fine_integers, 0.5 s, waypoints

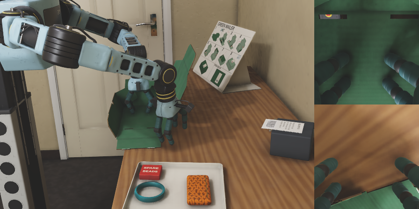R 526 -224 36, 12 21 -97, -52 -82 -24, 70, tips 18 -43 131, 19 43 131, -19 42 131, -19 -43 131. L 397 51 18, 0 0 -100, 100 3 0, 43, tips 18 29 131, 19 -29 131, -19 -29 131, -19 29 131. Base. Camera 530 -1318 534, -4 94 -34, 100 3 -5
52611,-22350,3593,-27876,8035,-886,6974,1843,-4324,13112,1857,4270,13081,-1857,4243,13078,-1857,-4294,13111,39702,5134,1772,21829,22557,18,4265,1849,2947,13143,1857,-2938,13128,-1857,-2936,13132,-1857,2950,13139,0,0,0

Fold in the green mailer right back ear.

47088,-20265,4884,-27332,11071,1248,6983,1843,-4344,13059,1857,4332,13057,-1857,4312,13052,-1857,-4340,13098,39559,5198,614,21836,22553,6,4331,1949,2845,13142,1857,-3091,13186,-1857,-3047,13261,-1857,2884,13085,-7,1,-1
